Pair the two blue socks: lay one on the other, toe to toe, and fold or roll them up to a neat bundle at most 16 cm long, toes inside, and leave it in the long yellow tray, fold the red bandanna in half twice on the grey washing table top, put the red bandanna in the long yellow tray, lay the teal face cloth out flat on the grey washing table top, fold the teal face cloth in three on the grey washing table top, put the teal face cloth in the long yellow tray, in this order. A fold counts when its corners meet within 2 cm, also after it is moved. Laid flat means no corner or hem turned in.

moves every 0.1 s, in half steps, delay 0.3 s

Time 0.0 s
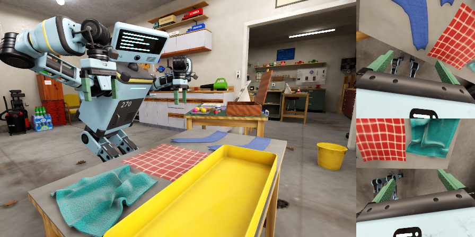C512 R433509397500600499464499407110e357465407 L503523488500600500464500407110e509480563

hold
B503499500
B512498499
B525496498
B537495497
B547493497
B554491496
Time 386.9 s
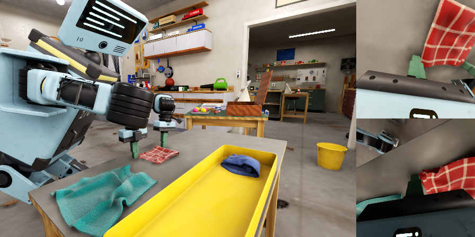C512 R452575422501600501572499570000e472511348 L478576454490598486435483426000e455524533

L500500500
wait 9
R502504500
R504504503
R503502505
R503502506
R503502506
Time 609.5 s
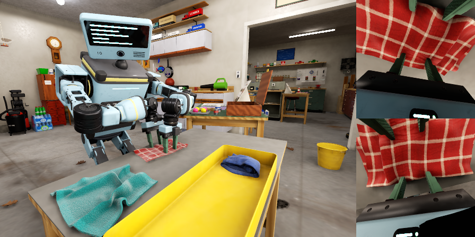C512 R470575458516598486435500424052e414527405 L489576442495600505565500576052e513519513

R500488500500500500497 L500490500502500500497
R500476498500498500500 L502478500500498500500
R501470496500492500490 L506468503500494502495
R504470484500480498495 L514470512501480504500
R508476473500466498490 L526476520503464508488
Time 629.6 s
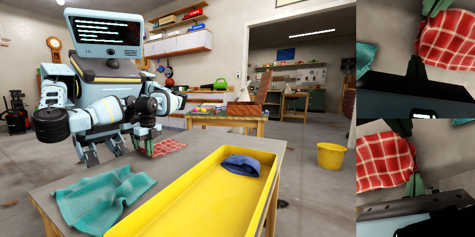C512 R450570439518597486430503429002e395528385 L468572421500600505570496571003e498518489

R516464518491502507500e550440519 L518464515493500509500
R512474516495500507500e536452517 L515474510493500505500
R507484509497500506500e523462511 L509484505495500503500
R503492505e511474506 L506492503
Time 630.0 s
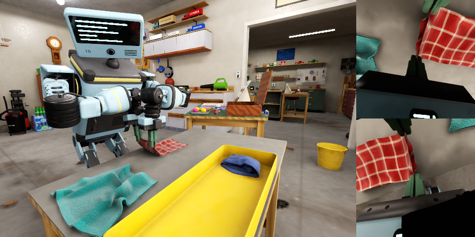C512 R453561442514597481429497429002e405516387 L471563424495600500570503571003e504515494

Re506482503
hold
hold
hold
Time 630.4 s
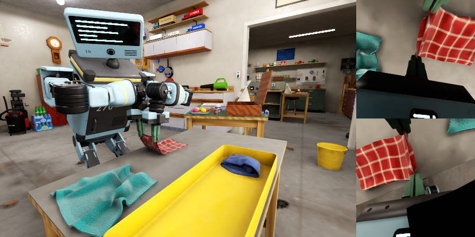C512 R455557444510597478429492430002e411507389 L474559426492600497570508571003e507514498

hold
B500504500
B500510500
B501517500
B501523500
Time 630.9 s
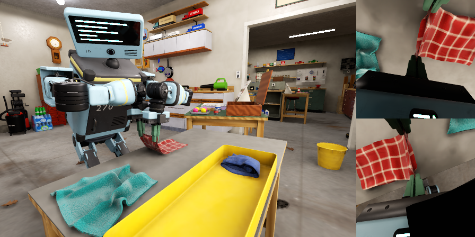C512 R455557444510597478429492430002e411506389 L474559426492600497570508571003e507514498

B502528500
B502531500
B502533500
B501534500
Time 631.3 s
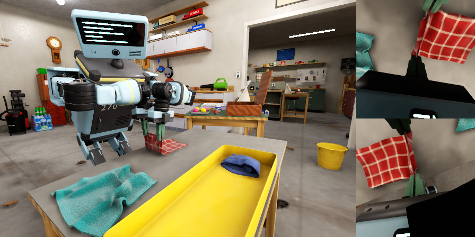C512 R460557450510597479429492430002e416506394 L479559431492600497570508571003e511514503

B501533500
B501530501
B501526501
B501521500
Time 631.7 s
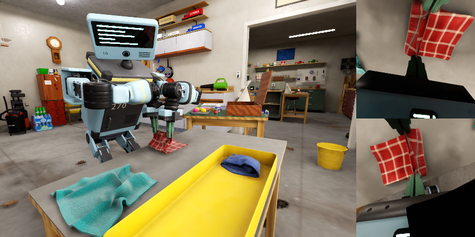C512 R471557460510597478429492430002e426506404 L490559442492600497570508571003e521514513

B501514500
B501507500
R498500500500500500500 L498500498
hold
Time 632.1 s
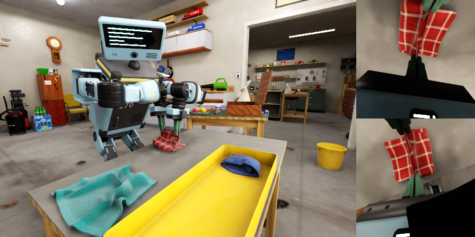C512 R478557468510597478429492430002e434506413 L497559450492600496570508571003e529514522

R498500500
hold
hold
R500500500 L500500500
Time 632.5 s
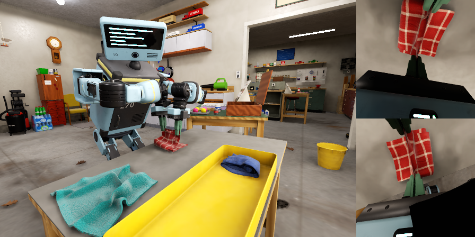C512 R479557469510597478429492430002e436506414 L498559450492600497570508571003e531514523

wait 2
R503504505498500502490e507492505 L504504503498500502490
R505508509495500503500e516484512 L505508509495500503500
R510514516493502507500e529480524 L510516516493500507500
R513520520493502509500e536486533 L514520518491500509500
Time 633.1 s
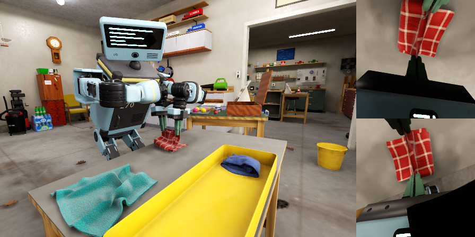C512 R479557469510597478429492430002e436506414 L498559450492600497570508571003e531514523

R515522522491502509500e537484538 L514522518491500509500
R513522520491502509500e533480535 L512524518491500509500
R510524516493502507500e526490530 L510524514491500509500
R507526511495502505500 L507526511493500507500
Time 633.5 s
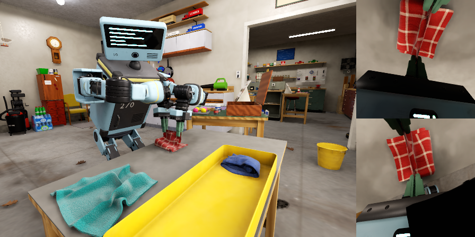C512 R481560472505596474429485431002e441502419 L500562453488599492570514570003e534518529

R507524509495500505500 L505524507493500505500
R507520509493500505500 L505522507495500505500
R505516509 L503516506495500505500
R501510506498500502500 L503510505
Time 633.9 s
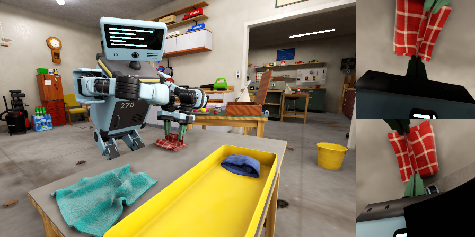C512 R483565475500595469429478433002e447501426 L502566456482597486569522569003e536522537

R500506502500500502500
L500502500
hold
hold
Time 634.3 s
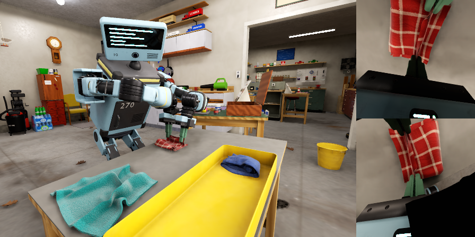C512 R484569477497594465430473434002e450503430 L503571458479596482568527568003e537525541

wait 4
R498494498498500502500 L498494498498500502500
R495486495495500503500 L497486495495500503500
R491478493495502507500e505468505 L491478491493500507500
R488472488493502509500e505448505 L486472486493500509500
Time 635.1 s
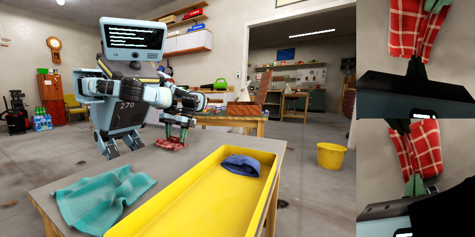C512 R484569477497594465430473434002e450503430 L503571458479596482568527568003e537525541

R482470481488502510500e507442511 L480470481490500511500
R477472477488502510500e503446508 L477472477488500510500
R473482474488502512500e498462500 L473484474488500512500
R473492474488502512500e498474500 L473494474488500512500
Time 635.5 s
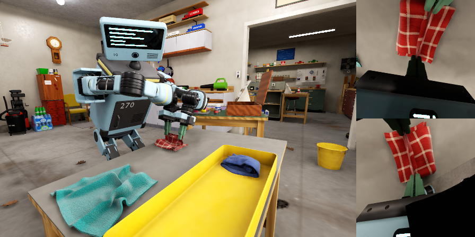C512 R482564475492591460431466436002e451497431 L500566456474594478566534567003e537525541

R479504479490502511500e503480508 L481504479488500510500
R488512488491502509500e506486513 L488512488491500509500
R496520497493502507500e510502516 L496522497493498507500
R504522503e512512518 L504522503
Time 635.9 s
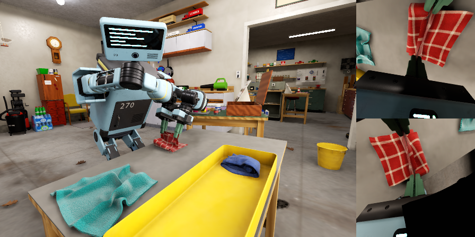C512 R477561469484587453434455440002e451488432 L495563450466589470562546563003e536527539

R505516505498500502500 L505516505498500502500
R504510503 L504508503
L502506502500500502500
R500502500
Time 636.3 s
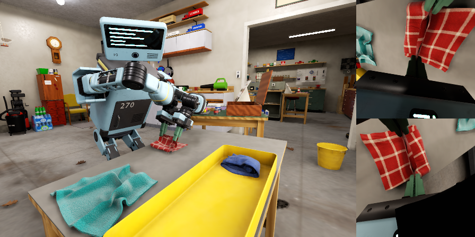C512 R476565469479584449435450443002e453488435 L494567450463586466560551562003e535531542

hold
hold
R503504505 L504504503500500498500
R509506509502500498500 L509508507503500496500
R514512514505500495500 L514512514505500495500
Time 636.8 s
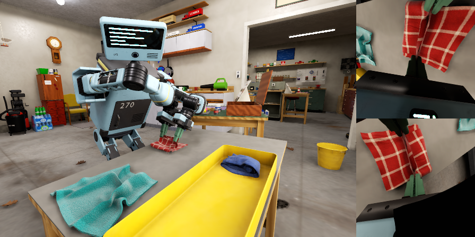C512 R476566469480584449435449443002e453489436 L495568450462586465560552561003e535531543

R518514519507498493500 L518514519507500493500
R519516521509498491500 L519516521509500491500
R519514521512498490500 L522514519512500490500
R520512517512498488500 L520512517512500488500
